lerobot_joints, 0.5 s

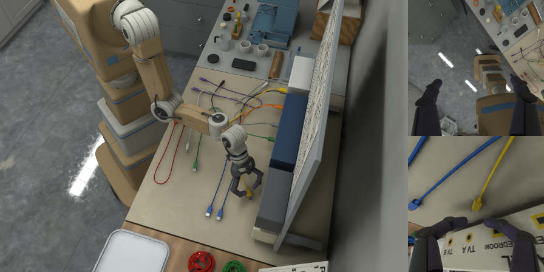R joints -2 12 62 87 21 -71 -80, 125 -727 34, -2 -48 -88, 100 -3 0, 27, tips 0 -22 130, 0 21 131. L joints 161 -3 -147 73 -83 82 -140, 358 198 556, 0 0 -100, 0 -100 0, 126, tips 0 75 146, 0 -74 147. Torso joints 580. Base. Camera -298 -1099 1177, 31 48 -82, 82 -57 -3
{"right_j1.pos": -1.8, "right_j2.pos": 12.2, "right_j3.pos": 61.6, "right_j4.pos": 87.5, "right_j5.pos": 21.5, "right_j6.pos": -70.8, "right_j7.pos": -80.4, "right_grip.pos": 21, "right_thumb_x.pos": 0.0, "right_thumb_y.pos": -22.1, "right_thumb_z.pos": 130.1, "right_index_x.pos": 0.0, "right_index_y.pos": 21.2, "right_index_z.pos": 130.8, "left_j1.pos": 160.8, "left_j2.pos": -2.9, "left_j3.pos": -146.7, "left_j4.pos": 73.1, "left_j5.pos": -82.6, "left_j6.pos": 81.7, "left_j7.pos": -139.9, "left_grip.pos": 100, "left_thumb_x.pos": 0.0, "left_thumb_y.pos": 74.5, "left_thumb_z.pos": 146.0, "left_index_x.pos": 0.0, "left_index_y.pos": -74.1, "left_index_z.pos": 146.5, "t1.pos": 579.6, "forward.pos": 0.0, "left.pos": 0.0, "turn_left.pos": 0.0}

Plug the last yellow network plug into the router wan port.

{"right_j1.pos": -0.6, "right_j2.pos": 11.4, "right_j3.pos": 62.0, "right_j4.pos": 82.1, "right_j5.pos": 21.1, "right_j6.pos": -65.4, "right_j7.pos": -78.4, "right_grip.pos": 19, "right_thumb_x.pos": 0.0, "right_thumb_y.pos": -18.6, "right_thumb_z.pos": 130.2, "right_index_x.pos": 0.0, "right_index_y.pos": 18.8, "right_index_z.pos": 130.8, "left_j1.pos": 160.8, "left_j2.pos": -3.0, "left_j3.pos": -146.7, "left_j4.pos": 73.0, "left_j5.pos": -82.5, "left_j6.pos": 81.7, "left_j7.pos": -139.9, "left_grip.pos": 100, "left_thumb_x.pos": 0.0, "left_thumb_y.pos": 74.5, "left_thumb_z.pos": 146.0, "left_index_x.pos": 0.0, "left_index_y.pos": -74.1, "left_index_z.pos": 146.5, "t1.pos": 579.5, "forward.pos": 0.0, "left.pos": 0.0, "turn_left.pos": 0.0}
